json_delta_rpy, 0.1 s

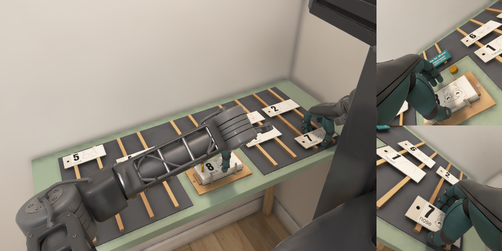R 532 -342 839, 2 0 -100, 99 14 2, 48, tips 15 14 124, 24 78 125, 6 78 125, -10 40 66. L 513 -24 877, 2 -4 -100, -99 -12 -1, 54, tips 15 -13 124, 24 -82 126, 6 -81 125, -10 -41 64. Base. Camera -22 193 1469, 75 -20 -63, -31 -95 -6

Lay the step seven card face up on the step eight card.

{"right": {"grip": 0.49}, "left": {"position": {"x": 7.7, "y": 13.4, "z": 7.0}, "grip": 0.64}}
